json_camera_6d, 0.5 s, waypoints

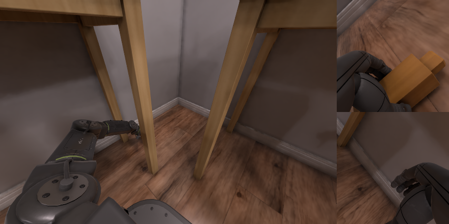R 548 175 266, 7 73 68, 46 -63 63, 66, tips 13 0 104, 17 79 106, 4 79 105, -11 79 102, -23 77 91. L -153 207 850, 6 84 54, -73 41 -54, 38, tips 15 -14 104, 16 -65 105, 3 -65 105, -11 -64 102, -24 -63 92. Base. Head 33 36. Camera 696, 0 -81 -59
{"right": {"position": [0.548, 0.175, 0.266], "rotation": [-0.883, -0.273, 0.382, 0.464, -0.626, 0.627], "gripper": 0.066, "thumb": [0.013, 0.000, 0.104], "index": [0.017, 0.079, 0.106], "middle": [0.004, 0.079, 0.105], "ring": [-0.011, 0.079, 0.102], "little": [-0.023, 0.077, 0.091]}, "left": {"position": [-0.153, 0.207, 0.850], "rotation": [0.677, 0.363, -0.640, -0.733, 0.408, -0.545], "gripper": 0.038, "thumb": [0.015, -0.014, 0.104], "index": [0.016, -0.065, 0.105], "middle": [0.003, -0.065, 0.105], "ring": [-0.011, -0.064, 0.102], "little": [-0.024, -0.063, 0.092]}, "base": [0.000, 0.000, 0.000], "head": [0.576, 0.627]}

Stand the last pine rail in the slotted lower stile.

{"right": {"position": [0.548, 0.175, 0.266], "rotation": [-0.883, -0.274, 0.381, 0.464, -0.626, 0.626], "gripper": 0.067, "thumb": [0.013, -0.001, 0.105], "index": [0.017, 0.079, 0.106], "middle": [0.004, 0.079, 0.105], "ring": [-0.011, 0.080, 0.102], "little": [-0.024, 0.080, 0.090]}, "left": {"position": [-0.181, 0.189, 0.793], "rotation": [0.676, 0.362, -0.641, -0.736, 0.323, -0.594], "gripper": 0.023, "thumb": [0.018, -0.059, 0.083], "index": [0.017, -0.037, 0.096], "middle": [0.003, -0.050, 0.101], "ring": [-0.010, -0.057, 0.100], "little": [-0.022, -0.061, 0.092]}, "base": [0.000, 0.000, 0.000], "head": [0.574, 0.628]}
